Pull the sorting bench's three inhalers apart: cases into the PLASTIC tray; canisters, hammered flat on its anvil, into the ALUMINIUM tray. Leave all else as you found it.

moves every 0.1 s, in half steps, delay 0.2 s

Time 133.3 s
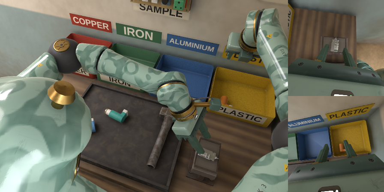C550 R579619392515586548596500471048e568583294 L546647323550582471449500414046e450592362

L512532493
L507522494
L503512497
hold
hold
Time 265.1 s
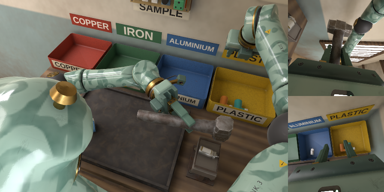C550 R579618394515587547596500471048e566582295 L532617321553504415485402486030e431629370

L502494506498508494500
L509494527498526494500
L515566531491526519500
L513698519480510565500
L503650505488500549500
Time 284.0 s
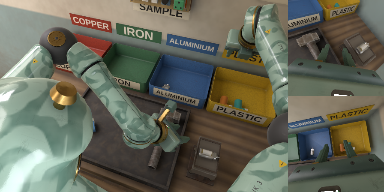C550 R579617393515587548596500471048e566582295 L532656339564568536550498414044e449582360

L473508507500464500500
L472508510502462501500
L472506510502464501500
L469504508502464501500
L470506510502464501500
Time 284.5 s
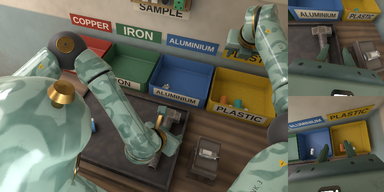C550 R578618393515587547596500470048e566582295 L525659342547568556577498437045e456581354

L476504511502472501500
L483502505502480499500
L490500503502490499500
hold
hold
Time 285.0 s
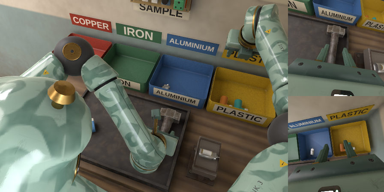C550 R579617393515587548596500470048e566582295 L518660344529567568592500461045e460581349

hold
L501510504
L503524510500498500497
L504540515
L506550521
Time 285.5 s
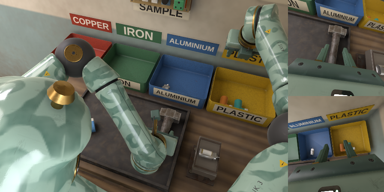C550 R578617393515587548596500470048e566582295 L518662345528567569593500462045e461582349

L506546523
L506534521500500500497
L504520515
L503512510
L502504506
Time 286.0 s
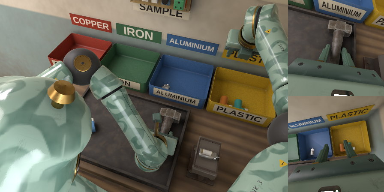C550 R579617393515587548596500470048e566582295 L520673351527567569593500463039e462591351

hold
hold
L499500498500500500462
hold
hold
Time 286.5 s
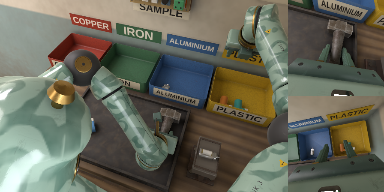C550 R579617393515587548596500470048e566582295 L521674352528567569593500463038e462592352

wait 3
L499478498
L501454496496504499500
L507434494492512492500
L509426487486522485500
L511438487483526484500e443474542
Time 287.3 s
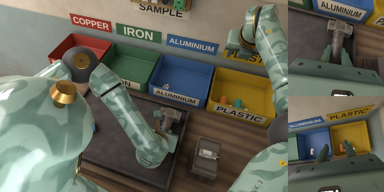C550 R579618394515587547596500470048e566582295 L521670351528569567592500462030e460589353

L512458491485528483500e446490539
L511470493486528485500e446506539
L508472492486528485500e446514537
L506472490486528485500e447514533
L506472490486530487500e444514531
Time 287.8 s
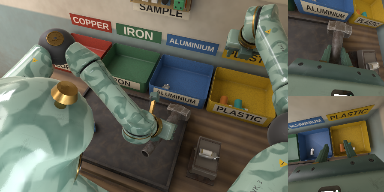C550 R579618394515587548596500470048e566582295 L524658349550575543579480442030e444586365

L505470488485530490500e447514527
L503468487483530490500e452514521
L502466485483528490500e459508515
L502466483481528491500e464504512
L502464483481528491500
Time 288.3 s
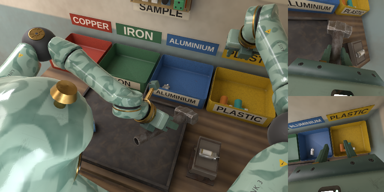C550 R579618393515587548596500471048e566582295 L525653345564576512558462428030e429590373

L502464483479526491500
L504464482478524489500
L506462482478522487500
L506464482477522490500
L505464480474522488500
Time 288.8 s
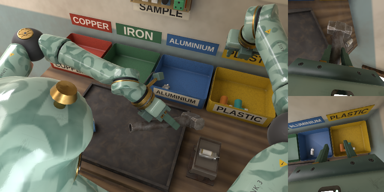C550 R579618393515587548596500471048e566582295 L526646340567571478536444425030e421593376

L507464480474522486500
L507462480474520486500
L508462477471520485500
L508462477471518485500
L510462477471518485500
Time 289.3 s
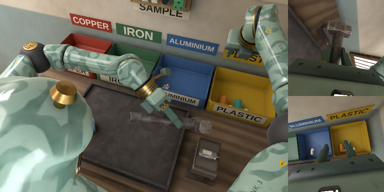C550 R579618393515587548596500470048e566582295 L527637335564557447515424437030e420607377

L510460475471518485500
L511456472469518485500
L511452472469518485500
L513450472469516485500
L511448472470516487500
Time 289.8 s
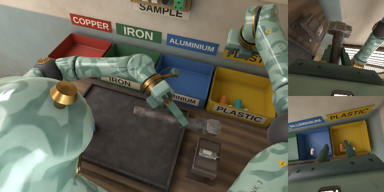C550 R579618393515587548596500470048e566582295 L530628329556532424496409459030e427619374

L506456478476512488500
L504468484482508488500
L500482492490504492500
L499490496495502495500
hold
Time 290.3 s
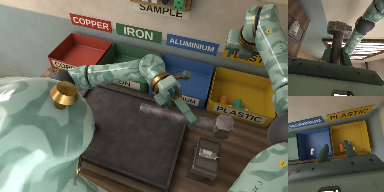C550 R579618393515587548596500470048e566582295 L533617323547507412482403483030e435626370

hold
L500504494495490497500
L502512491491482498500
L498508494494488500500
L497522497495496505500
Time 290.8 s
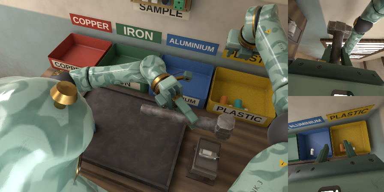C550 R579618393515587548596500470048e566582295 L534617322549505413482403485030e435628369

L503634503482498540500
L503716505470498566500
L498538501492500510500
L496350493520500449500
L499460496506500492500
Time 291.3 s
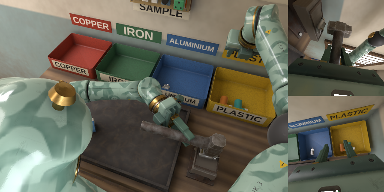C550 R579618393515587547596500470048e566582295 L534643322553508415512401498032e432638366

L498646501482498548500
L499540502494498510500
L497326497522502442500
L493322489525504448500
L491420490511502478500
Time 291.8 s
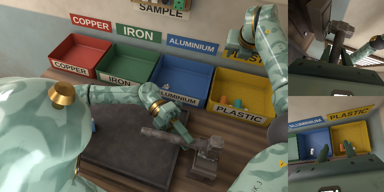C550 R579618394515587547596500471048e566582295 L535641322554506416507400497031e432638366

hold
hold
L499494498497500495500
L497492495498500492500
L493492496502510491500
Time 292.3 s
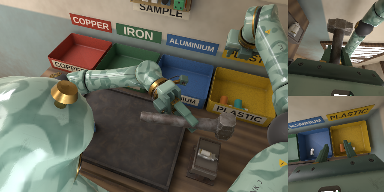C550 R579618394515587547596500471048e566582295 L534619322554505416486402486030e432630370

L484490500510528489500
L483488498511530489500
L491490496506514492500
L500568500493502520500
L505702509478498566500
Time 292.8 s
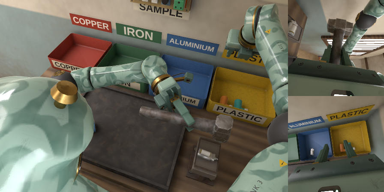C550 R579618393515587548596500470048e566582295 L531618322540507409478404483030e437626369

L503646505483498546500
L498404494507500465500
L493302488520500437500e488428532
L486368487509502456500e498454517
Le501494504
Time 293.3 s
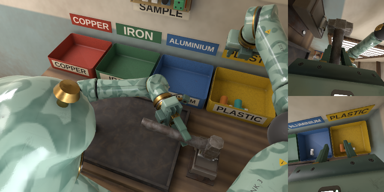C550 R579618394515587547596500471048e566582295 L533634323539510408495401487030e438631367

L501498504497500497500
hold
hold
L502630501487498545500
L505724505479498578500
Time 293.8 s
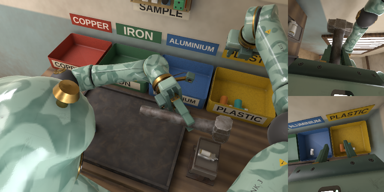C550 R579618394515587547596500470048e566582295 L531618322539507408478404483030e437625369

L502556499494498518500
L495318491516500436500
L489316489518502442500
L489428490505502474500
L501492502
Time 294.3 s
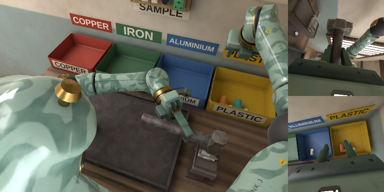C550 R579618394515587547596500470048e566582295 L532626322539510409489402484030e437627369

hold
hold
hold
hold
L497492497
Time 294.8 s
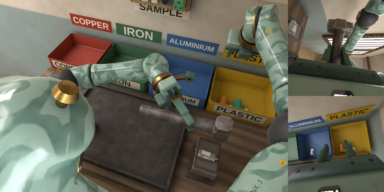C550 R579618393515587548596500470048e566582295 L531617321540509409479404481030e437624369

L497492495
hold
hold
hold
L501498502497500497500
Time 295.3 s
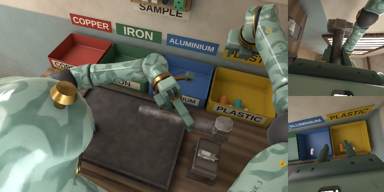C550 R579617393515587548596500470048e566582295 L531617321540510409479404481030e437624369

L502500501495500497500
L502500501
L500520500495498505500
L503634505485498543500
L504712507477498568500
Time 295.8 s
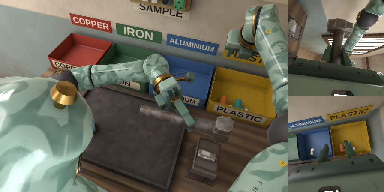C550 R579618393515587548596500470048e566582295 L532618321539508409479404482030e438624369

L500544500495500512500
L495318491518500437500
L491314488519500441500
L492426492
L500488500498500494500
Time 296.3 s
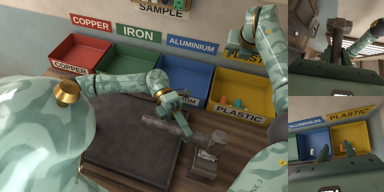C550 R579618394515587547596500470048e566582295 L533627322539509408489402486030e438628368

L501494502
L498494499499500496500
L494498500505496497500
L493506506512490497500
L491512515520484499500
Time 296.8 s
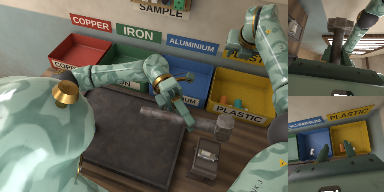C550 R579618393515587547596500470048e566582295 L532618321540509409480404482029e437625369

L491516519527482499500
L488516518531482498500
L488520518530480496500
L488522518530480494500
L486526518530478494500
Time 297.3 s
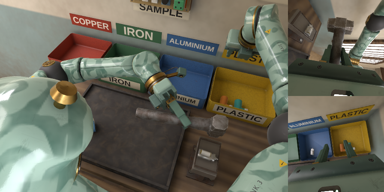C550 R579618393515587548596500471048e566582295 L530623325552530420488410458029e429619374

L488532518528478497500
L488538518528478497500
L489548522528478497500
L486552526529478499500
L487550528527480501500
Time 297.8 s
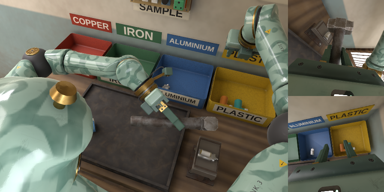C550 R579618393515587548596500471048e566582295 L527634331567550445500426433029e419609378

L489544530526478503500
L491538527522476506500
L492528525520476507500e520466490
L494520522519472507500e526476489
L496514518517470508500e530490490
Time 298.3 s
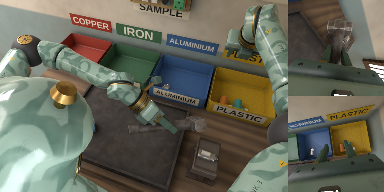C550 R579618393515587548596500470048e566582295 L525649339572564475521445419029e418598378

L498512515517470508500e536496488
L498510515516468506500e541492485
L499504511516468506500e545484482
L496504507515468509500e553482475
L496506507515468509500
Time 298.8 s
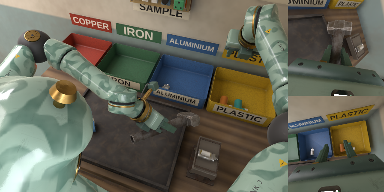C550 R579618394515587547596500470048e566582295 L524655344567574507550462422029e426593375

L496506507515468509500
L498506507515468509500
L496506507517468508500
L491510506519470509500
L490516509522470511500
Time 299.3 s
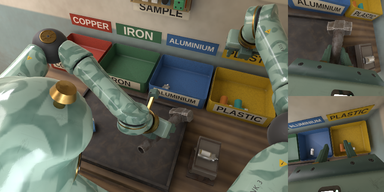C550 R579618393515587547596500470048e566582295 L523659346551578536576478439028e441588368

L489528513523474510500
L489534513523478508500
L492534508518484506500
L494530502511492503500
L496522499
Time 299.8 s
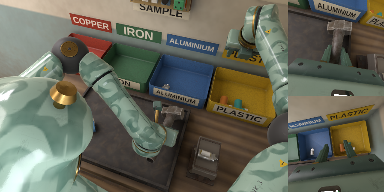C550 R579618393515587547596500470048e566582295 L521667350530574561591497459028e456588356

L496522501503498503512
L497520503
hold
hold
L497498497
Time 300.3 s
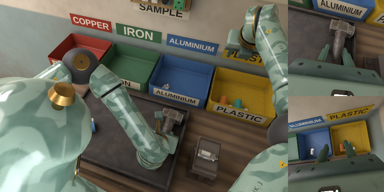C550 R579618393515587548596500470048e566582295 L520673351526570567593502462041e461592352

hold
hold
hold
hold
L496488493502500499500
L493478488504500499504
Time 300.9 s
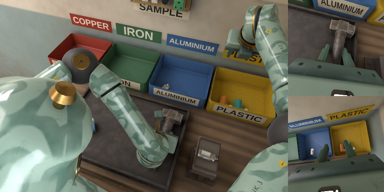C550 R579618393515587548596500470048e566582295 L520673351526571566593502462041e461592353

L490462480505500497500
L489452474505500495500
L489458476505500497500
L493472483
L498486492502500499500
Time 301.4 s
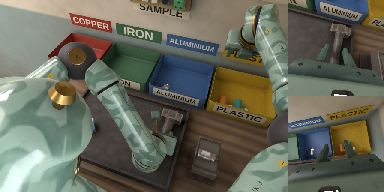C550 R579617393515587548596500470048e566582295 L518665346528567568593500462045e461586351

hold
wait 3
L500500500
L501502502
L501502502
hold
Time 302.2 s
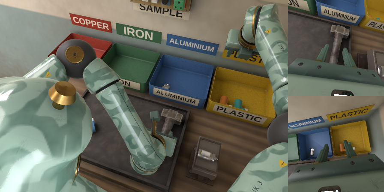C550 R579617393515587548596500470048e566582295 L518662345528566569593501462045e461583350

L500500500
hold
hold
L502506501
L503516503499502498497
L506528509499504498500
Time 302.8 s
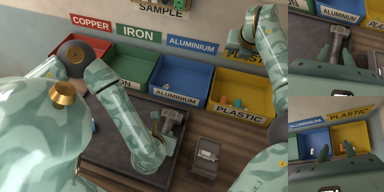C550 R579617393515587548596500470048e566582295 L518663345528566569593500462045e461584350

L510538514500504500496
L513536517500504500500
L511528518
L506518515
L502512508
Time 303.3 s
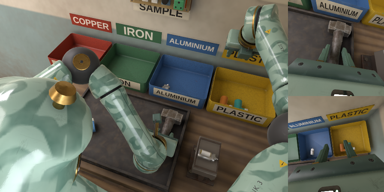C550 R579617393515587548596500470048e566582295 L521672349530566568591500460039e462590351

L501504504
L500500500
hold
L499500498500500500461
hold
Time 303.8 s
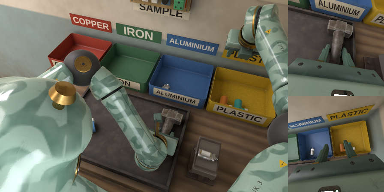C550 R579617393515587548596500470048e566582295 L521674351530566568591500459039e462593352

hold
hold
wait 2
L499476498
L501452496496504499500
L506434492490514492500
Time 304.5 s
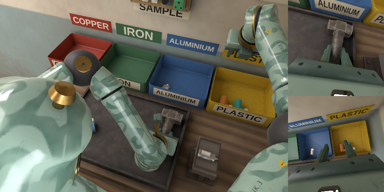C550 R579618393515587548596500470048e566582295 L521674351530567568591500459030e462593352

L509432487486522487500e451458534
L509438485486528487500
L509450487486530487500
L508464490486530487500
L506472490485530490500
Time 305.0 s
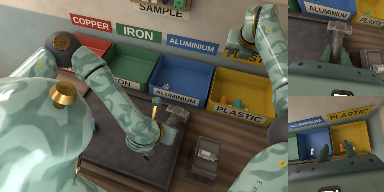C550 R579617393515587548596500471048e566582295 L523660348546574550582487444030e451585360

L505472488485530490500
L505474488485528490500
L503474489483528490500
L501474489482528488500
L501474489480528489500e457516518
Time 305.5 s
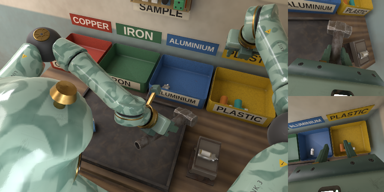C550 R579617393515587548596500471048e566582295 L525655344561577519561470427030e435589371

L501476487479526491500e462512514
L501472487478524489500e468514511
L500472485478524487500e468520511
L499470488478524487500e473526509
L499470488476522488500e477532508
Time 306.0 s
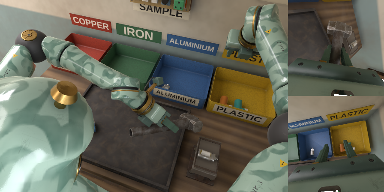C550 R579617393515587548596500470048e566582295 L525650341566573485538449423030e423593376

L501468487476520488500
L500468485476520488500
L502464483474520486500
L503460481470520487500
L505458478470518487500
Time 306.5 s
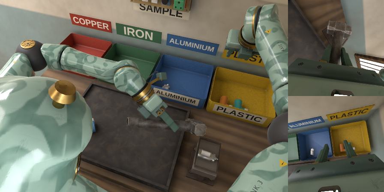C550 R579618393515587548596500470048e566582295 L525644336565561454517429431030e418604378

L507456473470518487500
L509452473470520487500
L511448472470520487500
L515446469472518487500
L516444469470518487500
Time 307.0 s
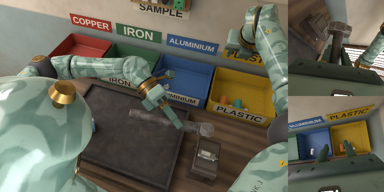C550 R579618393515587548596500470048e566582295 L527632330557538427499412453030e422617376

L519442470470520487500
L518444473470520487500
L513456478477516490500
L507470486483510492500
L502480491490504492500
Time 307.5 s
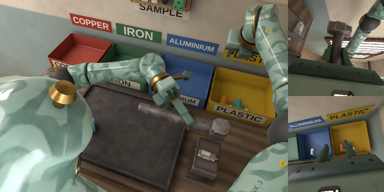C550 R579618393515587548596500470048e566582295 L532619323543511411484403480030e434623370

L499492496
hold
hold
L497502495491492498500
L498510492485484500500
L497506495
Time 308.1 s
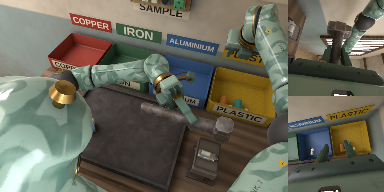C550 R579618393515587548596500470048e566582295 L533616322541506409481403485030e438624369

L498520499493498506500
L503634505485498543500
L504718507477496568500
L500544500492500510500
L496346493515500448500
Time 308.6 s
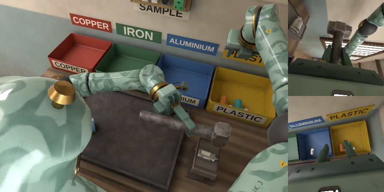C550 R579617393515587548596500470048e566582295 L533630321548505412498400493030e434632368

L498458494506500492500
L499648502486498549500
L501538504496500509500
L496322493518502442500
L493324488521502447500
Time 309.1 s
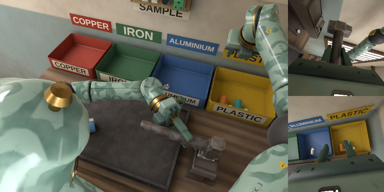C550 R578617393515587548596500470048e566582295 L533644322547506412512401500032e434637365

L489424490
hold
L501494504497500497500
L499496498497500495500
L497494495496500493500
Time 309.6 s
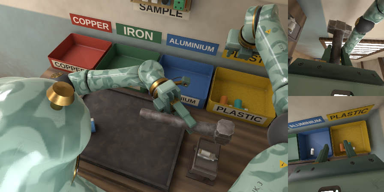C550 R579618393515587548596500471048e566582295 L532618321547503412485402488030e434629369

L497494497
hold
hold
hold
L497492497
